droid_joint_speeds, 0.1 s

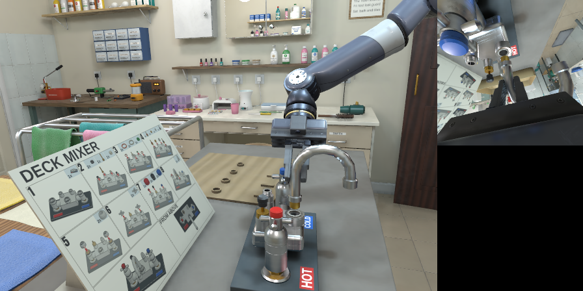R joints -19 43 76 55 61 76, 527 326 172, -6 73 -68, -100 -8 -1, 20. Torso joints 529. Base. Camera 446 941 416, 35 -89 -28, -93 -35 -4

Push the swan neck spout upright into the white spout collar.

[0.01, 0.12, 0.03, 0.09, -0.04, -0.13, 1.00, 0.001, 0.000, 0.000, 0.00]
